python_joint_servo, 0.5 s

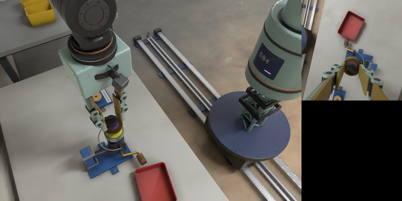R joints -4 40 94 0 46 86, 848 64 1019, 0 0 -100, 99 14 0, 43. Torso joints 158. Camera 924 438 1582, -28 -53 -80, -88 47 0
arm.servo_j([-0.078, 0.699, 1.646, 0.001, 0.795, 1.508])
arm.gripper.move(0.043)
torso.move(0.158)

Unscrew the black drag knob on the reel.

arm.servo_j([-0.078, 0.700, 1.646, 0.000, 0.795, 2.045])
